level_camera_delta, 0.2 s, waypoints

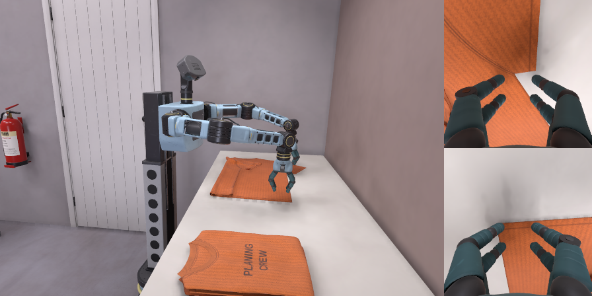R 273 477 1181, 0 100 0, -98 0 22, 42, tips 19 -29 131, 19 29 131, -19 29 131, -19 -29 131. L 394 477 1568, 0 100 0, 75 0 -66, 42, tips 18 29 131, 19 -29 131, -19 -29 131, -19 29 131. Base. Camera 544, 0 24 97, 100 -1 0

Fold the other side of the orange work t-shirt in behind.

R500500500500500500501t500500500m500500500r500500500 L500500500500500500501t500500500i500500500m500500500 B530502492
